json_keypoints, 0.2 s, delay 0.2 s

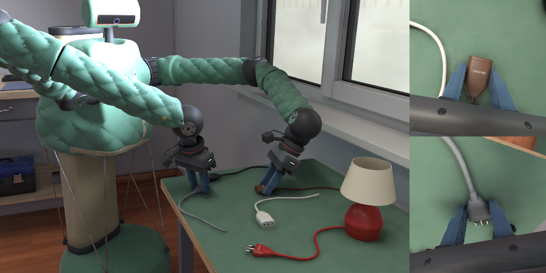R 691 -341 834, 4 24 -97, -98 19 0, 34. L 850 -250 835, -38 -30 -87, -61 79 0, 34. Camera 1217 -1206 1306, -48 82 -30, 86 51 0
{"right": {"points": [685.4, -369.2, 950.5, 717.2, -345.6, 834.1, 664.3, -335.6, 834.1]}, "left": {"points": [896.5, -214.3, 940.3, 833.8, -228.4, 835.4, 867.0, -271.2, 835.3]}}

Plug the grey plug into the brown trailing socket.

{"right": {"points": [708.5, -356.7, 957.1, 726.3, -331.7, 840.7, 707.0, -325.7, 840.8]}, "left": {"points": [896.9, -213.8, 939.4, 837.2, -231.7, 834.5, 864.4, -266.9, 834.4]}}
